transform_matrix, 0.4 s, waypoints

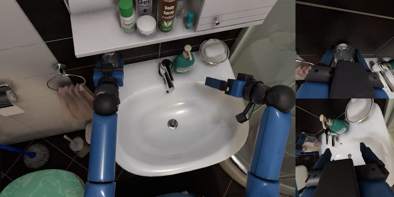R 571 -286 157, 62 34 -71, -5 -88 -46, 94. L 745 69 152, 91 -16 -37, -18 -98 0, 63. Camera 281 34 916, 35 -8 -93, -21 -98 0
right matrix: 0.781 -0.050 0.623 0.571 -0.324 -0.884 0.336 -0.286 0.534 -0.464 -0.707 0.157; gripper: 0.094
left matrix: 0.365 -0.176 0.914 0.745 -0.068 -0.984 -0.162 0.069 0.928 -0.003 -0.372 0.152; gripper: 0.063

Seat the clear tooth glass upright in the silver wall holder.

right matrix: 0.785 -0.051 0.617 0.571 -0.322 -0.885 0.337 -0.286 0.529 -0.463 -0.711 0.156
left matrix: 0.367 -0.181 0.913 0.746 -0.067 -0.984 -0.168 0.069 0.928 0.001 -0.373 0.148; gripper: 0.047
